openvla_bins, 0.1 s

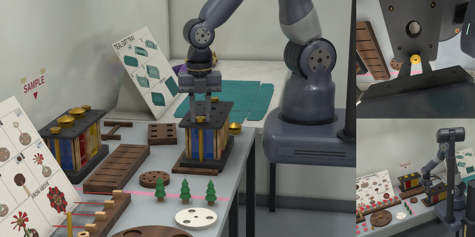R 59 -4 1576, 3 95 30, 100 -3 -1, 27. Base. Camera 620, -3 -95 -30

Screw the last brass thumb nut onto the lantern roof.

128 128 128 130 169 142 49 128 128 128
